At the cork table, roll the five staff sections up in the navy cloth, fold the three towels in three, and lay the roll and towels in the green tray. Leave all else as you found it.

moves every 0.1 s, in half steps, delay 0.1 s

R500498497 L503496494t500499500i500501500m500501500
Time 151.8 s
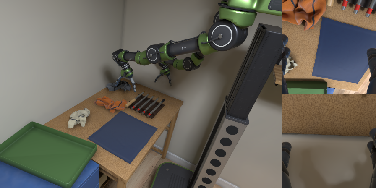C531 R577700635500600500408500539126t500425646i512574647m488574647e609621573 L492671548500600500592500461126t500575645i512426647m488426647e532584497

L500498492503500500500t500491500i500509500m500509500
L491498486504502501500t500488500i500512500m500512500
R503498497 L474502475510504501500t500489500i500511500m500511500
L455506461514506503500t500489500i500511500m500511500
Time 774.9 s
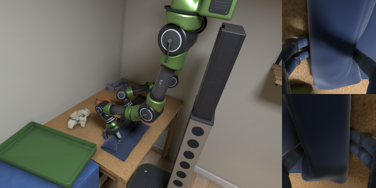C531 R505728514505600497414506551062t500460646i512539647m488539647e565636531 L479728471505600497586494449063t500540646i512461647m488461647e527637438

hold
Rt500502500
R501500501
L501500499
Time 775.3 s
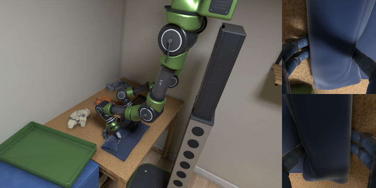C531 R505728514505600498414505551061t500461645i512539647m488539647e565636531 L479728471505600497586494449062t500540646i512461647m488461647e527637438

R501500504t500501500 L499500496
R504500507 L497500492
R509500511 L494500489
R510500516 L493500484
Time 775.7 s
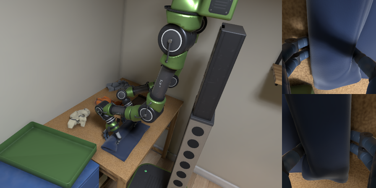C531 R505728515505600498414505551061t500460645i512539647m488539647e565636531 L479728470505600497586494449062t500540646i512461647m488461647e527637438

R511500517t500501501 L491500483
R511498517 L490500482
R511498517 L490498482
R511500517 L490498482t500498499
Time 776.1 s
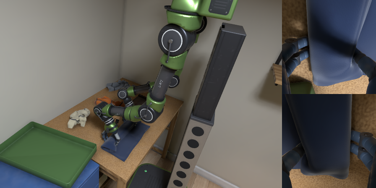C531 R507728518505600497414506551062t500460646i512539647m488539647e567637532 L477728468505600497586494449062t500540646i512461647m488461647e527637438

R511500517 L490498482
R511500517 L489500480
R511500517t500501499 L489500480
R511500517 L490500482t500499500
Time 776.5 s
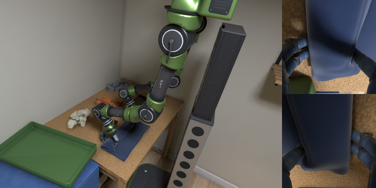C531 R508728521505600497414505551062t500460646i512539647m488539647e569637532 L475728464505600497586494449061t500539645i512461647m488461647e526637437

R511500517 L490500482
R511500517 L490500482t500499501
R511500517 L490500482
R511500517 L491500483t500500501
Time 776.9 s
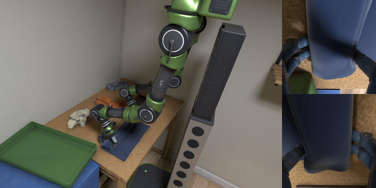C531 R510728524505600497414505551062t500460645i512539647m488539647e570637533 L473728461505600497586494449061t500539645i512461647m488461647e526637437

R510500516 L493498484
R509500511 L494498489
R504498507 L496498493
L499500496
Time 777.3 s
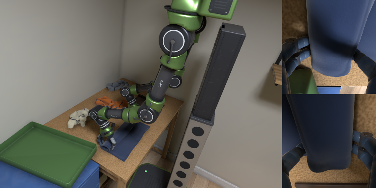C531 R511728526505600497414506551061t500460645i512539647m488539647e572637533 L472728459505600497586494449062t500540646i512461647m488461647e525637437

R501498501
Rt500500501 Lt500500499
hold
hold
R501498499t500492500i500508500m500508500 L504498501503502506500t500509500i500492500m500492500
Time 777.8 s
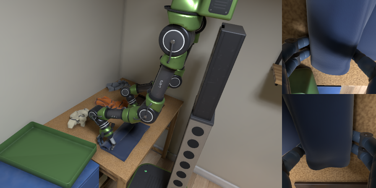C531 R511728527505600498414505551062t500460646i512539647m488539647e572637533 L472728458505600497586494449062t500540645i512461647m488461647e525637437

R500498494t500488499i500511500m500512500 L508496503506502511500t500512500i500489500m500488500
R500498489i500510500m500510500 L514496506m500490500
R500496483 L518496510504500507500t500505500
R497496477t500498500 L520496514
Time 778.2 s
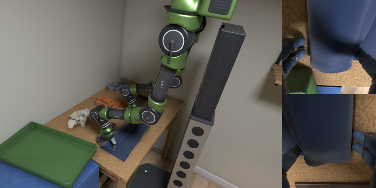C531 R511728526505600498414505551081t500450645i512548647m488549647e572637533 L472728459500600499586499448081t500550645i512452647m488451647e529637435

R493496476500500503500 L521496518503500503500
R490498476 L521496521
R491498475 L521496521
R490498473501500501500 L520498523501500501500
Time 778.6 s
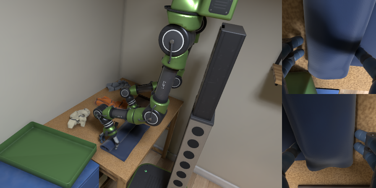C531 R510727522504600498414504551085t500448645i512550647m488550647e572637533 L475727462498600501586502448085t500552645i512450647m488450647e532637434

R490496473 L520498525
R490498476 L517498525
R491498480500500503500 L514498523
R493498484 L511498517501498499500
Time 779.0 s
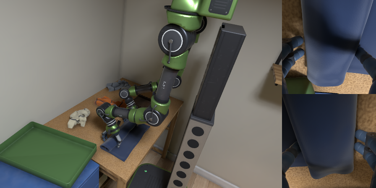C531 R508727517503600499414504551085t500448645i512550647m488550647e569637532 L479727467498600501586502449085t500552645i512450647m488450647e533637434

R497498489 L507498513
R499498493
hold
hold
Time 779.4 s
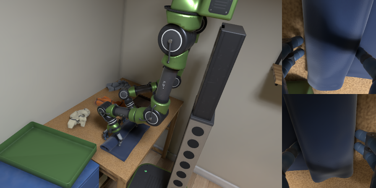C531 R507727515502600499414503551085t500448645i512550647m488550647e569637532 L480727469498600501586502449085t500552645i512450647m488450647e533637434

hold
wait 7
R504500499501500501500 L504500499
R507500496504500504500 L508498497500500503500
R513498493506500508500 L513496493501500504500
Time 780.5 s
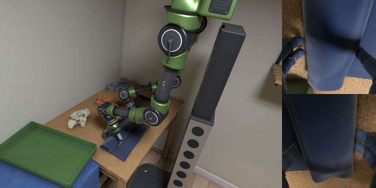C531 R507727515502600499414502551085t500448645i512550647m488550647e569637532 L480727468498600501586502449085t500552645i512450647m488450647e533637434

R517494491507500513500 L517494491503500506500
R521488490509500517500 L520490489506502511500
R521482490511500520500 L520484489510500516500
R521482487511500520500 L523482489510500518500
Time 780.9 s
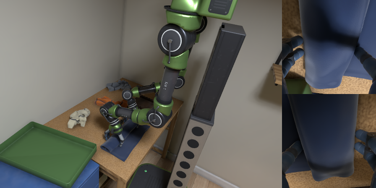C531 R509726514495600504414493551086t500448645i512551647m488551647e575637532 L482726467494600504586507449085t500552645i512449647m488449647e537638431

R524482487509500517500i500499500 L523482489510500516500
R524486487506500511500 L524484487507500513500
R524488487504500510500 L523486486506500508500
R523492486 L523490486
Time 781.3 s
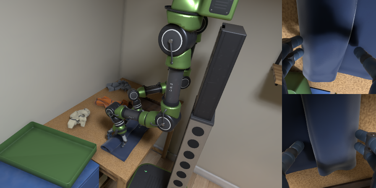C531 R513723512485598509415482550085t500448645i512551647m488551647e586637534 L486723465485598509585518450085t500552645i512449647m488449647e548637424

R525494486 L525494486
R525494486 L525496486
R527496484 L525496486
R525496486 L527498484
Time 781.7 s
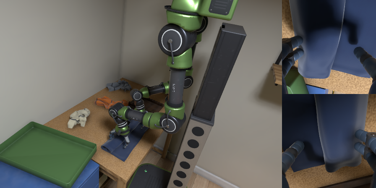C531 R517722510483598510416481550085t500448645i512551647m488551647e589637535 L490722463484598510585519450085t500552645i512449647m488449647e552636422

R525498486499500499500 L527498484499500499500
R528498486 L527498484
R528500486 L527498484
R527500484500500497500 L525500486499500499500m500502500
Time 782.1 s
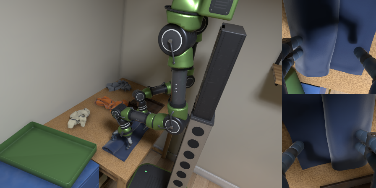C531 R521721507484598510416481550086t500448645i512551647m488552647e592637537 L494721460484598509585518450086t500552645i512449647m488448647e555635419

R525500486m500498500 L525502486
R525500486499500496500 L525502486
R525502486i500498500 L525500486499500499500
R525502486497500497500m500498500 L525498486
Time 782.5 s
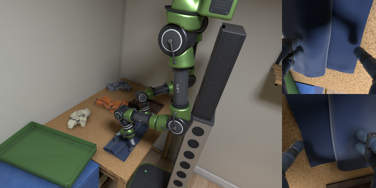C531 R526721504485598509415483550086t500448645i512551647m488551646e595636538 L499722457485598509585517450085t500552645i512449647m488449646e559634416

R525500486 L525500486500500497500m500502500
R523500486i500498500m500498500 L524500487500500497500
R521500487499500499500m500499500 L521500487
R516500490i500500501m500500501 L516500490499500499500
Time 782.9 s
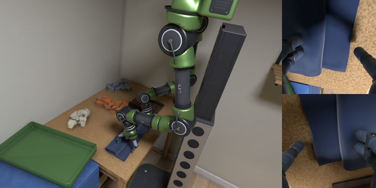C531 R530722502486599509415484550085t500448645i512550647m488550646e596636540 L503722455486599509585516450085t500552645i512449647m488449646e562633414

R511500494i500501500m500501500 L510500493
hold
hold
Rm500499500
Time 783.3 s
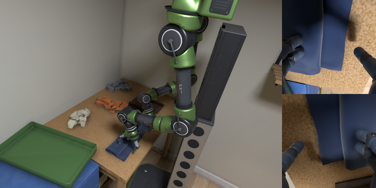C531 R531722501486599508415484551086t500448645i512551647m488551646e597636541 L504722454486599508585516449085t500552645i512449647m488450646e563632414

Rm500499500
hold
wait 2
Lm500500501
R500500500 L501502501
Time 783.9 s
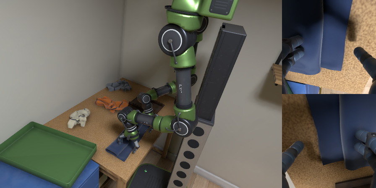C531 R531722501487599508415484551086t500448645i512551647m488551646e597636541 L504722454486599508585516449085t500552645i512449647m488450646e563632414

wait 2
R500500500
hold
Rm500499501
hold
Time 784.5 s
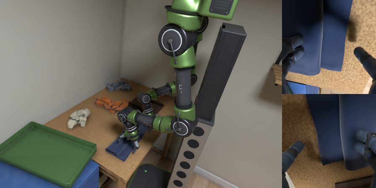C531 R531722501487599508415484551086t500448645i512551647m488551646e597636540 L504722454486599508585516450085t500552645i512449647m488450647e563632414

R500498500t500492500i500508500m500508500 L500498500t500509500i500492500m500491499
R500494500t500484500i500516500m500519499 L499494501t500517500i500483500m500480499
R496488501499500499500t500485500i500516500m500523498 L494488503499500499500i500484500m500477498
R494480503t500489500m500513499 L492480506t500510500m500482498
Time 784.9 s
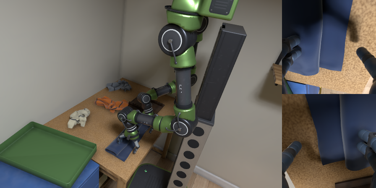C531 R531721501487599508415484551108t500437646i512562647m488563647e597636540 L504721455487599508585516450109t500563646i512438647m488436647e563633414

R490476507499500499500m500502500 L484476507497500497500i500496500m500497500
R487476513500500497500 L480476506i500498500m500504501
R483482520500500497500 L475482503m500506501
R482488530 L470486496
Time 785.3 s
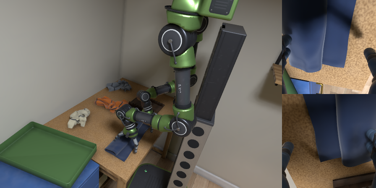C531 R529717503488599507415486551123t500429646i512569647m488570646e597636539 L501717456488599507585514449123t500570646i512431647m488429646e561633416

R480490537499500499500m500499500 L466490492501500501500
R480492543499500499500 L463492489
R478494543 L463494489
R476496541 L466496492500500503500
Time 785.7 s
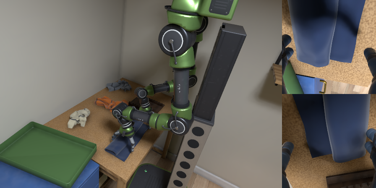C531 R525716509489599506415487551122t500429646i512569647m488569647e596636537 L495716454488599508585515450122t500570646i512431647m488431647e559634419

R473502535500500497500 L466502500
R469508528497500494500 L466510509
R470518521496500490500 L469518514497500497500
R475526514494500489500 L475526514496500493500
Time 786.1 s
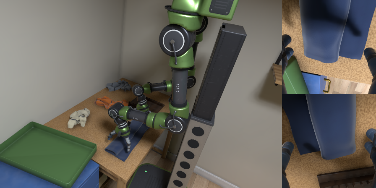C531 R521716514491599505415489551122t500429646i512569647m488569647e593637535 L490716454487599508585515449122t500570646i512431647m488431647e556635421

R484534510494500489500 L483534511494500492500
R492538506494500489500 L490538507494500489500
R497538503494500492500 L497538503493500487500
R500536500494500492500 L500536500493500487500
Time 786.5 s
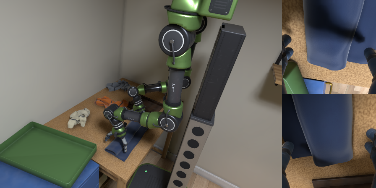C531 R518722516497600502414497551122t500429646i512569647m488569647e585637533 L486722456491600505585510449122t500570646i512431647m488431647e549637425

R500530500496500493500 L501530499493500490500
R503522500 L500522500496500493500
R501514499 L501514501497500494500
R503506500499500499500
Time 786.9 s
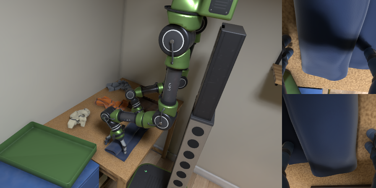C531 R517727516502600499414502551122t500429646i512569647m488569647e580638533 L486728456498600501586502449122t500570646i512431647m488431647e542637429

hold
hold
hold
Rt500508500i500492500m500491500 L501498499497500497500t500492500i500508500m500509500
